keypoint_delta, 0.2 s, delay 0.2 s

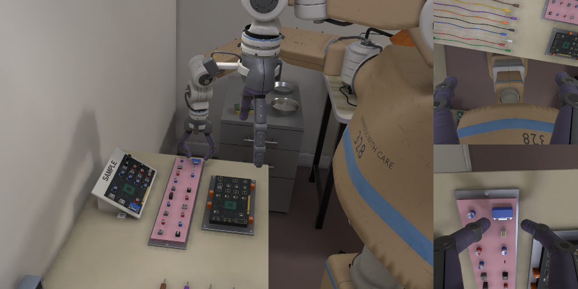R -19 795 1172, 1 100 -1, 99 -1 -17, 40, tips 0 -29 146, 0 28 147. L 80 378 630, 0 100 0, -11 0 99, 126, tips 0 75 146, 0 -74 147. Base. Camera 848, 3 54 84, 100 -6 0

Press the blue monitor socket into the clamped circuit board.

R497503505494499499504500506t500500500i500500500 L500500500
